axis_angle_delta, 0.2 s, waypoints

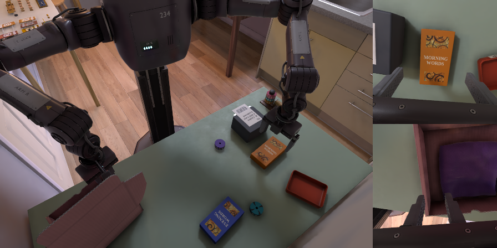R 432 -319 121, 0 -1 -100, 42 -91 1, 34. L 524 302 111, 0 0 -100, 96 27 0, 107. Base. Camera 847 -184 805, -59 23 -77, 40 92 -3

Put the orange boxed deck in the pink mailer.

right position: 0.0 0.0 0.0; rotation: 0.88 0.43 0.20 0.2
left position: 0.0 0.0 0.0; rotation: -0.97 -0.23 -0.06 0.1
base: 0.0 0.0 0.0
